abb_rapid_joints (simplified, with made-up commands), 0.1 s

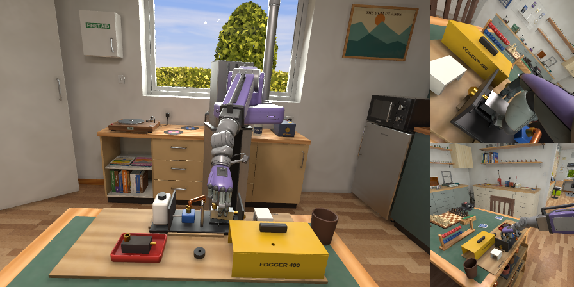R joints 32 66 41 23 -23 -36, 588 -289 363, 12 -10 -99, 96 -26 14, 28, tips 15 25 122, 24 67 123, 6 68 123, -8 28 66, -17 31 57. Torso joints 706. Base. Camera 1175 -510 758, -92 29 -28, 29 96 5
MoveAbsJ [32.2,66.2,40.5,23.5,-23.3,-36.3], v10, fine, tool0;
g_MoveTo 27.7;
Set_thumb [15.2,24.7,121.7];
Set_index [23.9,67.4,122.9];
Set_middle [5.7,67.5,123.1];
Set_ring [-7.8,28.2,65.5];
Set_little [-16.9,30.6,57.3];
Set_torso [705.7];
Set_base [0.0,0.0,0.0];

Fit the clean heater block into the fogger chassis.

MoveAbsJ [32.0,65.7,41.9,22.1,-22.5,-35.0], v60, fine, tool0;
g_MoveTo 13.2;
Set_thumb [19.3,60.6,105.1];
Set_index [20.6,46.4,116.8];
Set_middle [5.1,47.6,114.7];
Set_ring [-8.0,28.2,64.1];
Set_little [-16.4,30.7,58.0];
Set_base [-0.1,0.0,0.0];
